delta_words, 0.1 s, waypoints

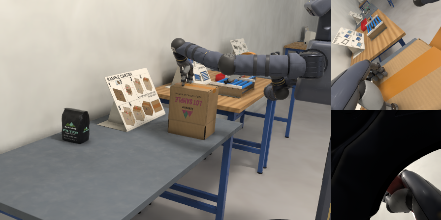R 505 214 1790, -53 -48 -70, 3 -83 55, 0, tips 19 60 107, 20 40 77, 6 33 75, -8 29 72, -19 32 76. L 135 400 1992, 0 100 1, -43 1 -90, 70, tips 15 -4 125, 21 -89 125, 4 -89 125, -12 -90 121, -27 -91 108. Base. Camera 1446, 2 27 96, 100 -7 0

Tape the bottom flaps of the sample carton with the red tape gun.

R left 2 tipaway 1t504516487i499497492m500499493r499500495l505501496 L left 2 down 6 near 1 tipaway 0 close 1t499500500i500499500m500500500r500500500l499500500 B500500500
